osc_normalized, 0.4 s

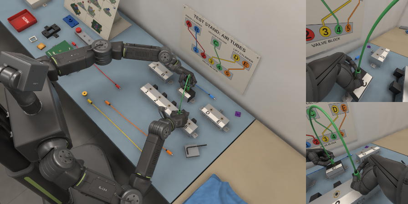R 617 -92 61, 30 73 -62, 91 -41 -5, 3, tips 14 28 90, 15 49 91, 6 37 54, -9 36 48, -19 35 44. L 712 8 59, -16 -66 -73, -98 17 7, 2, tips 15 -29 90, 16 -50 91, 5 -37 55, -9 -36 48, -18 -34 44. Base. Camera 265 -649 1235, 19 48 -86, 92 -38 -1

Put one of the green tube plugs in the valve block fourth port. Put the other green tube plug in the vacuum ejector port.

[-0.001, 0.001, -0.019, 0.000, 0.000, 0.000, 1.00, 0.000, 0.000, 0.000, 0.000, 0.000, 0.000, 0.000, 0.000, 0.000, 0.000, 0.000, 0.000, 0.000, 0.000, 0.000, 0.000, 0.000, 0.000, 0.000, 0.000, 0.000, 1.00, 0.000, 0.000, 0.000, 0.000, 0.000, 0.000, 0.000, 0.000, 0.000, 0.000, 0.000, 0.000, 0.000, 0.000, 0.000, 0.000, 0.000, 0.000]
